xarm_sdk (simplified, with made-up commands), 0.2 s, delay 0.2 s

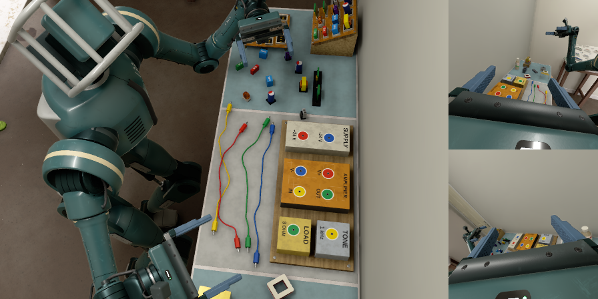R 397 -398 1211, 81 59 -7, 54 -78 -30, 110. L 444 161 1128, 28 -96 -7, -95 -27 -14, 110. Base. Camera 489 -701 2070, -11 51 -85, 99 13 -5
right.set_servo_cartesian([397.4, -397.6, 1210.8, -103.0, -71.9, -41.6])
right.set_gripper_position(850)
left.set_servo_cartesian([444.2, 161.2, 1128.1, -117.4, -81.2, -136.4])
left.set_gripper_position(850)
base.move(0.0, 0.0, 0.0)

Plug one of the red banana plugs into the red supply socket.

right.set_servo_cartesian([397.4, -397.4, 1210.8, -103.0, -71.9, -41.6])
left.set_servo_cartesian([444.2, 161.5, 1128.0, -117.4, -81.2, -136.4])
base.move(4.9, -6.1, 0.2)
